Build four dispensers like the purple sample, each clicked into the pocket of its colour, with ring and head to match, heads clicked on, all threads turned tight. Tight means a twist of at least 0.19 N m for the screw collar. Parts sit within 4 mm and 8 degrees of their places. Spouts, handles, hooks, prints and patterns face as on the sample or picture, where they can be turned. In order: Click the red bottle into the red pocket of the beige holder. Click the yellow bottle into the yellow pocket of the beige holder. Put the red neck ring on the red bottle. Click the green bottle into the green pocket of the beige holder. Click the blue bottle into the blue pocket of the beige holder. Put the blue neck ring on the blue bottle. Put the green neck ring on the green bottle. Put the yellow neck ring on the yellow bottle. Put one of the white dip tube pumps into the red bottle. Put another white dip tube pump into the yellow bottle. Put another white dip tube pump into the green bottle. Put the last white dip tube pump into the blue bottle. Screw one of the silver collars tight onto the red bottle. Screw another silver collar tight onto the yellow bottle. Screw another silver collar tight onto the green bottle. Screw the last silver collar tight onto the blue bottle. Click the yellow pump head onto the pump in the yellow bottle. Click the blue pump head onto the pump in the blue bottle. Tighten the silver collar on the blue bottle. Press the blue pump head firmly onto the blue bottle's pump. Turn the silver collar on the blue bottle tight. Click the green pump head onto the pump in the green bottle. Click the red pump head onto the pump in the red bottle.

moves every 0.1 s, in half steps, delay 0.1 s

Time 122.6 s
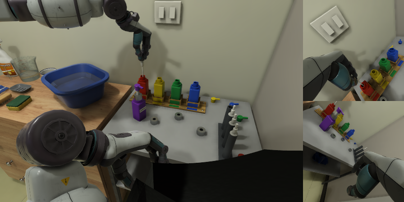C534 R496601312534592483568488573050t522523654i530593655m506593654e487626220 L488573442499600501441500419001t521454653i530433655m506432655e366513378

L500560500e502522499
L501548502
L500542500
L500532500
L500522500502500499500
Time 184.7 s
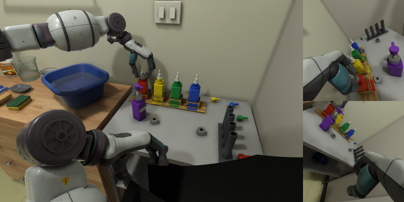C534 R495601312534592483568488573050t522523654i530593655m506593654e487626220 L487594443498600499400498495029t521468654i530416655m505421654e375536378

L502498499501428497500t500502500i500499500m500498500
L501500502502428499500t500499500
L500498500502430499500m500499500
L500498500502428499500
L500500500502424499500
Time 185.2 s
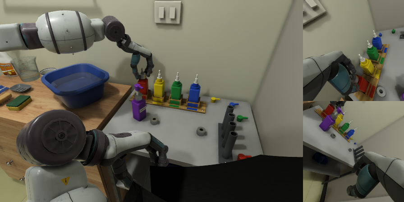C534 R496601312534592483568488573050t522523654i530593655m506593654e487626220 L487594443500600499423499437033t521470654i530414655m505417654e366533375

L503500501502422499500m500499500
L503500501500416500500
L501500502501404502500e559518516
L501500502501396502500
L501498502501390502500m500499500e599520522
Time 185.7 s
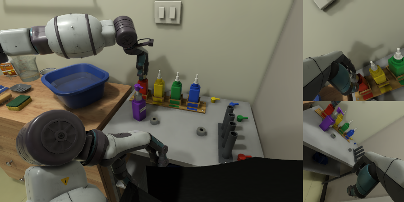C534 R495601312534592483568488573050t522523654i530593655m506593654e487626220 L487594443502600499498499400034t521469654i530414655m505416654e376538377

L500500500499386503500
L500498500500384504500e628522517
L502502499498388505500e624510514
L502500499498402505500e606472518
L502498499500424504500i499501500e576442521
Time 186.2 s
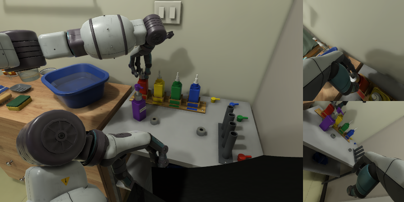C534 R496601312534592483568488573050t522523654i530593655m506593654e487626220 L487594443503600500577498436034t521469654i530414655m505415654e399543380

L500496500500458504500
L497498499
hold
hold
hold
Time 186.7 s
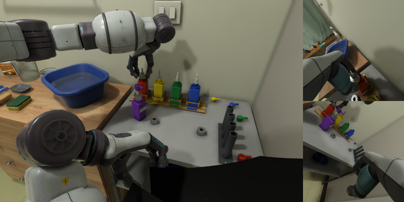C534 R495601312534592483568488573050t522523654i530593655m506593654e487626220 L487594443501600500591499458034t521469654i530415655m505415654e409536383

L499500503t500498500i500503500m500501500e499484503
L498500505500502500500t500494500i500506500m500505500e497478504
L498498505500508500500i500507500e493482503
L500502500500518500500t500499499i500502499m500505500
L500500500500548500500t500500499m500505500
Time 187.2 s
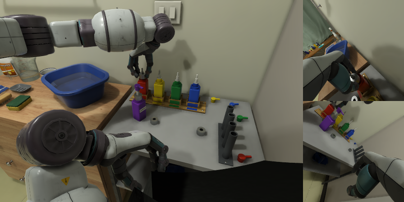C534 R496601312534592483568488573050t522523654i530593655m506593654e487626219 L487594444501600500589500455028t521467654i530418656m505419654e408533384

L502500499500580500500m500505500e422478499
L500498500502602499500m500505500
L499498498501612497500m501500500e384474489
L499498498501616497500t501493499i500504499m501501499
L501498497501614497500t501486497i500509498m501503498e390478477
